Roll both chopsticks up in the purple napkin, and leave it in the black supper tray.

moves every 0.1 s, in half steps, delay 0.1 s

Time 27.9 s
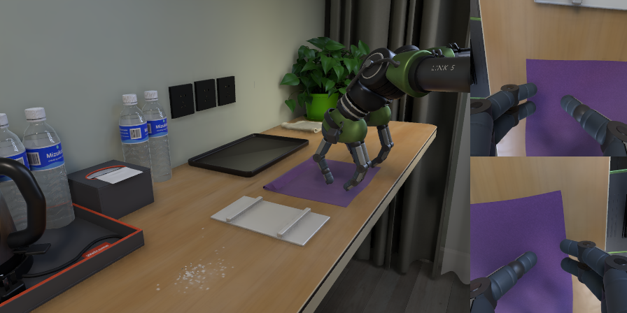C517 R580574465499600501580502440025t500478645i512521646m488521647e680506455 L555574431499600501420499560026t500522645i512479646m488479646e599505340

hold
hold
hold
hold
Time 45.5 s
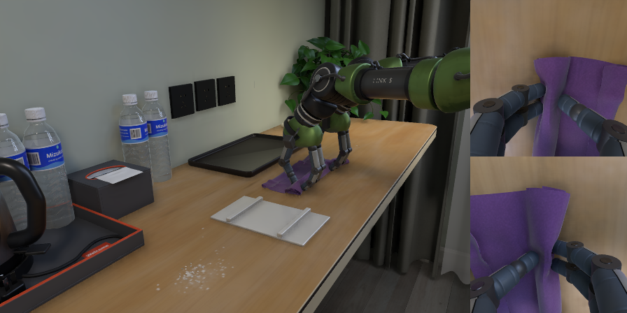C517 R560581477500600499580500440011t500480646i512509647m488507647e658509454 L537581447501600500420500560013t500520646i512489647m488489648e591509362

Ri500493499m500498499 Lt500499500i500507499m500507499
Ri500493499 Li500503499m500503499
Rt500504499i500498499m500496499 Lt500494498i500505497m500505497
Rt500507498i500495498m500494498 Lt500491497i500507497m500507497
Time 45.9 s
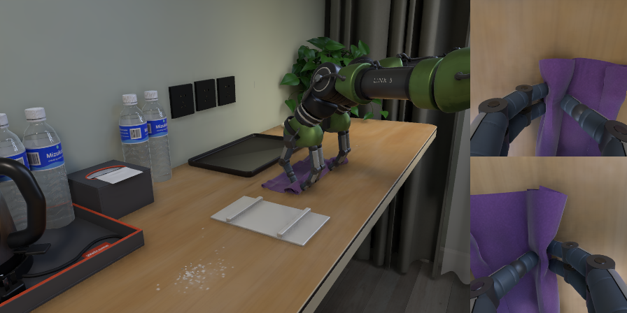C517 R560581477500600499580500440008t500480646i512505647m488506647e658509454 L537581447501600500420501560013t500521646i512491647m488491648e591509362

R503504501i500495497 L500504500
R503500501502500499500 L502498499500500500500i500506498
R507488496i500496498 L504486496
R512474492 L511472490
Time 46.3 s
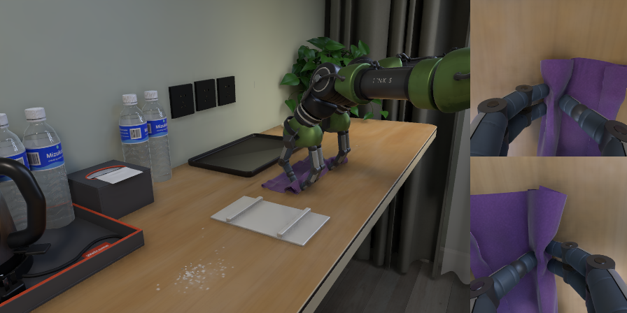C517 R560581477500600500580500440006t500481645i512504646m488504646e658509454 L536581447501600500420500560010t500520645i512492647m488493646e592509362

R525456483500500500500 L524456481t500494498i500505498m500504498
R537440472t500504499i500497499m500496499 L539440471m500502499
R557430458 L557430458t500498500i500502500
R570428447t500503499i500497499m500497499 L571426446m500502500
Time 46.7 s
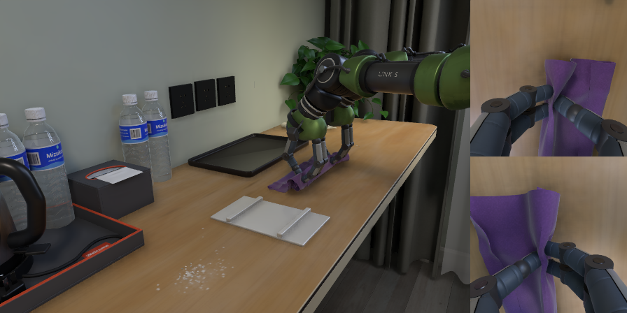C517 R564574475500600500580500440000t500486644i512501645m488501646e665509453 L540574444500600500420500560000t500514643i512497645m488497645e594509356

R578430442m500497499 L581430439
R579432440t500504499 L585432437t500498499i500502499
R573434445 L578434442t500497499m500503499
R563434452 L567434451
